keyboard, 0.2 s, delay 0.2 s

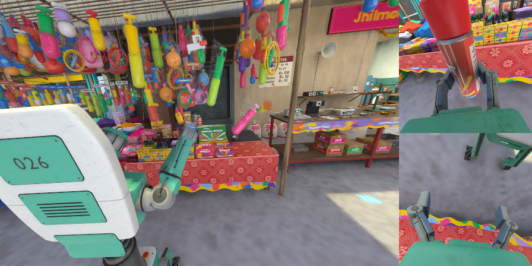R -303 754 846, 0 100 0, -100 0 2, 116. L -743 656 1061, -21 17 96, 98 1 21, 39. Base. Camera 829, -2 31 95, 100 8 0

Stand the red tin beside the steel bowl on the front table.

L> x39 B -4 -34 0.0
